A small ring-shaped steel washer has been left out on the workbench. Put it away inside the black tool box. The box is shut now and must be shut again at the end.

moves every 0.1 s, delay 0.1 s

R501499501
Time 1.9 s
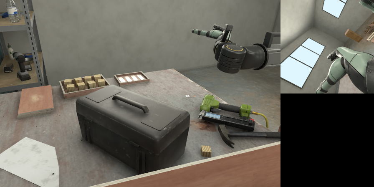C525 R563532475444485581582501557096t515488623i521606624m504606625r487607622e592544427

R498501501500498498500t500503501i500497501m500496500r500496500
R495504500500494495500t500505501i500495501m500495500r500495500
R489509499501488490500m500495500r500495500
R484513498502482485500t500504500i500496500m500496500r500496500
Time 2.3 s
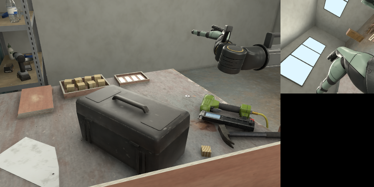C525 R562533474440487579580498560095t515492624i521601625m504602625r488602622e593544427

R481516498503477481500t500506501i500497500m500498500
R479517497505474478500t500515502i500492501m500496500
R479517497506472477500t499500500i500501500m500499500
R479517498507471476500t500496499i500502500
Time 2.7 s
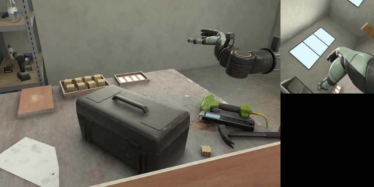C525 R554538473421498562561480577079t515502626i521595626m504598625r488599622e600548429

R479517498509471476500
R480516498510470477500
R480516498512470478500
R480516498513470479500
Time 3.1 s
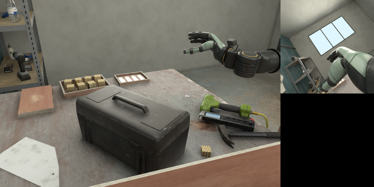C525 R546544471408516535526461588088t515496624i521599626m504599625r488599622e610550437

R479516499515471480500
R479515499516471481500
R479515499518470482500
R479516499519470484500
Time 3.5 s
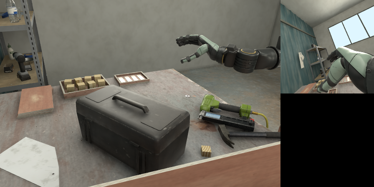C525 R539550468406534509488444582088t515495624i521599626m504599625r488599622e616551448

R479516498520470486500
R479517498520469488500
R478517498520469490500
R478518499521469492500
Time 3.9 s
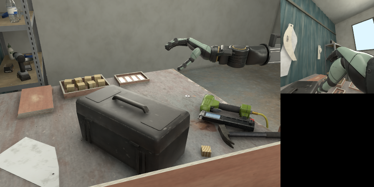C525 R532557466413548487454433558088t515495624i521599626m504599625r488599622e615552461

R478519499521468494500
R478520499521468496500
R478520498520467498500
R477520498519466501500
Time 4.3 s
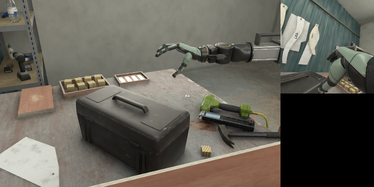C525 R525564465425559472435427522088t515495624i521599626m504599625r488599622e608554475

R477521498518466503500
R477524498517466504500
R479527497515465506500
R480530496513465507500
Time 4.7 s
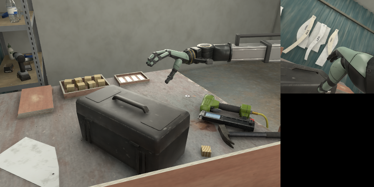C525 R518571462436565459436425482088t515495624i521599626m504599625r488599622e594557488

R482535495511466507500
R484541492508469506500
R487541492505476503500
R490536493502485500500
